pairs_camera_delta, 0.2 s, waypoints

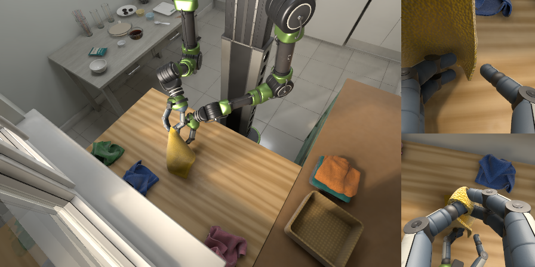R -128 -22 914, -27 92 28, -94 -32 15, 0, tips 0 -6 142, 12 6 144, -12 6 144. L -102 34 1095, -50 83 25, -73 -56 39, 30, tips 0 24 145, 12 -23 146, -12 -23 147. Base. Camera 1833, -7 -53 -85

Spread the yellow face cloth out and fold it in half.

R: position x=+0 y=+0 z=+0 thumb thumb_x=+0 thumb_y=+12 thumb_z=-7 index index_x=+0 index_y=-12 index_z=-5 middle middle_x=+0 middle_y=-11 middle_z=-5 | L: position x=-1 y=+2 z=+1 grip=+1 thumb thumb_x=+0 thumb_y=+0 thumb_z=+0 index index_x=+0 index_y=-1 index_z=+0 middle middle_x=+0 middle_y=+0 middle_z=+0 | base forward=+0 left=+0 turn_left=+0.0
